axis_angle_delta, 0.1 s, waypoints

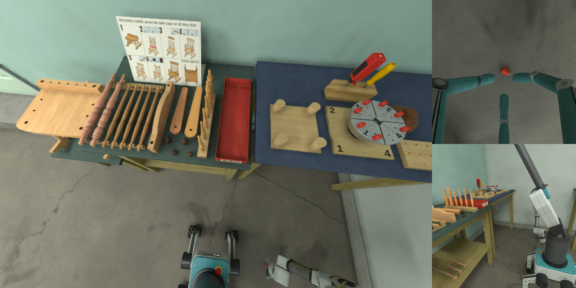R 57 -445 116, -18 -9 -98, -86 -46 20, 32, tips 0 -22 200, 19 11 200, -19 11 200. Base. Camera 483 -3 1464, 36 4 -93, 11 -99 -1

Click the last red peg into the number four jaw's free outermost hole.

position: -1.9 -0.5 -3.9; rotation: -0.47 0.34 -0.81 1.2; gripper: 3.3; thumb: 0.0 0.0 0.0; index: 0.0 0.0 0.0; middle: 0.0 0.0 0.0
base: -0.1 0.0 0.0
